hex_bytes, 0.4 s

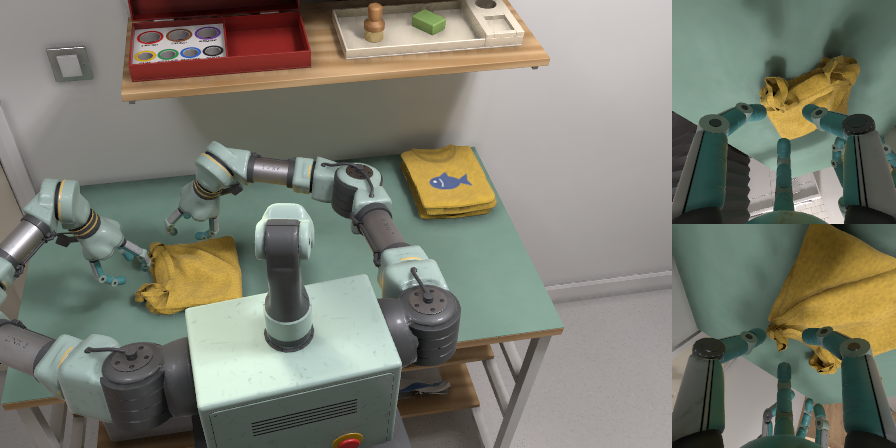R -323 1088 1096, -42 89 16, 8 21 -97, 48, tips 0 -32 147, 28 16 146, -27 16 147. L -424 1089 974, 34 93 14, -35 -2 93, 48, tips 0 32 147, 27 -16 147, -27 -16 147. Base. Camera 1993, 1 70 71, 100 -1 0

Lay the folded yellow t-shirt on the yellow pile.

94188B7457BA83A9EBA988008008008008008008008008007D98E78097DF82BADEAA0800800800800800800800800800800800800
